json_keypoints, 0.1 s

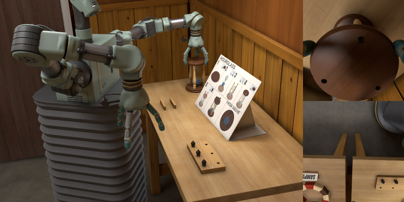R 360 -377 1118, 0 0 -100, 0 100 0, 142, tips 0 -82 147, 71 41 147, -71 41 147. L 336 722 975, 0 0 -100, -14 99 0, 115, tips 0 68 147, 57 -32 147, -56 -31 147. Base. Camera 751 -1375 1710, -29 86 -42, 95 29 -6
{"right": {"points": [360.5, -377.7, 1238.4, 360.3, -458.4, 1118.2, 360.2, -296.3, 1118.7], "thumb": [0.0, -81.8, 146.7], "index": [70.7, 40.8, 146.7], "middle": [-70.7, 40.8, 146.7]}, "left": {"points": [335.8, 722.3, 1095.4, 326.6, 789.3, 975.4, 345.4, 655.4, 975.4], "thumb": [0.0, 67.6, 147.4], "index": [56.7, -32.3, 147.1], "middle": [-55.8, -31.5, 147.4]}, "base": [0.0, 0.0, 0.000]}

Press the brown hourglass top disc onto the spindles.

{"right": {"points": [360.7, -375.6, 1239.2, 360.5, -456.6, 1119.1, 360.4, -294.5, 1119.3]}, "left": {"points": [335.8, 723.1, 1094.2, 327.7, 783.0, 974.3, 344.6, 664.0, 974.0], "thumb": [0.0, 44.9, 148.5], "index": [24.8, -14.5, 145.4], "middle": [-24.5, -13.9, 145.4]}}
